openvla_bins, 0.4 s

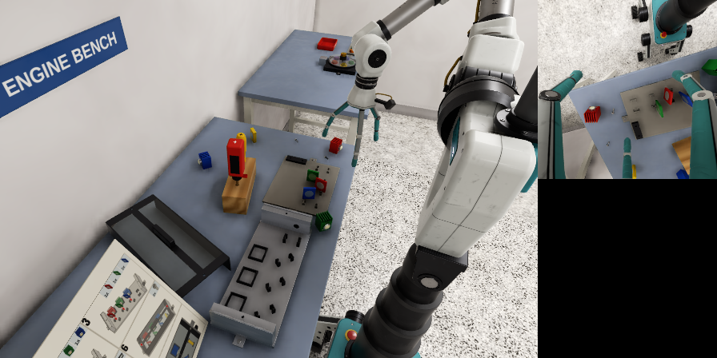R 263 -110 1066, -3 75 66, -91 25 -32, 175, tips 0 -96 200, 83 48 200, -83 48 200. Base. Camera 741, 2 -75 -66

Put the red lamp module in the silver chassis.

136 127 130 125 133 134 255 128 128 128 128 128 128 128 128 128 128 128 128
